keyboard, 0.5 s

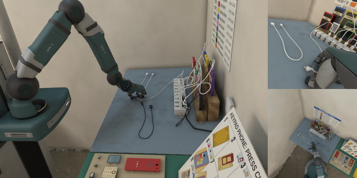R -44 610 1050, -6 94 34, 98 0 18, 2, tips 18 34 106, 19 57 108, 7 44 66. Base. Camera 606, -5 46 89, 99 11 0

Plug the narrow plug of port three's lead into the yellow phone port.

> a9 w14 q2 x2 middle 0 0 1
